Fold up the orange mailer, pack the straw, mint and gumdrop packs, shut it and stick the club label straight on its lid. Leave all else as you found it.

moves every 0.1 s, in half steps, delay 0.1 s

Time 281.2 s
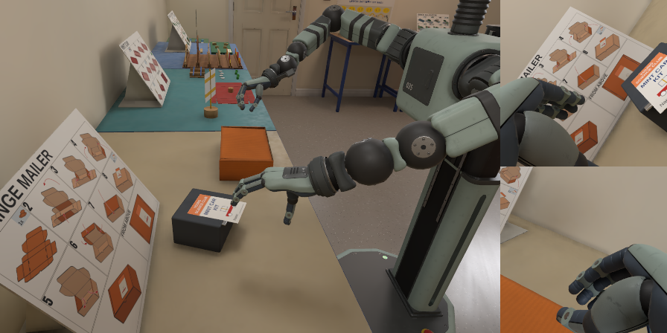C530 R496590498480579442404472495012t513526605i518551605m504550606r490550602e574531577 L507592368464593508591537481081t513511603i518412605m503411605r489410602e607519353

R488490521486506497500t500505500i500495500m500494500r500495500
R490492517490504497500t500505500i500495500m500494500r500495500
R495494510t500505500i500495500r500495500
Rt500505500i500495500
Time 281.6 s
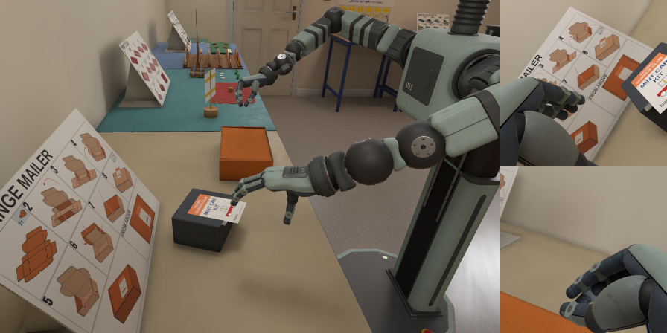C530 R493588502480574436403474501000t513532605i518546605m504543606r490545602e575532578 L507592368464593508591537481081t513511603i518412605m503411605r489410602e607519353

Rt501511496i500494498m500496498
Rt503525488i499485493m500492496
Rt504530483i498482491m501491495
Rt504524487i499484492m501494496
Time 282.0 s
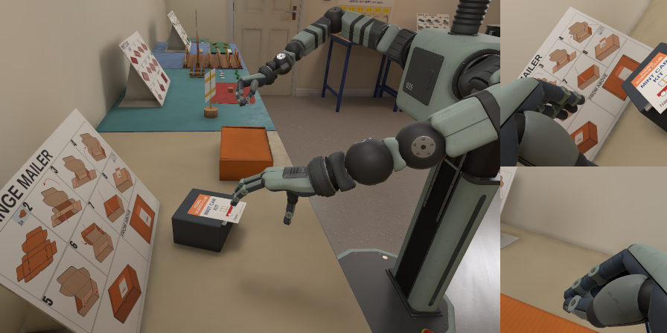C530 R493588502480574436403474500000t512539603i516543605m503540604r490542602e575532578 L507592368464593508591537481081t513511603i518412605m503411605r489410602e607519353

R500500498t502513493i501489495m500497498 L500498500
Rt500504498i500494498m498499500
Rt500498500i499499500m499501501
L502498500
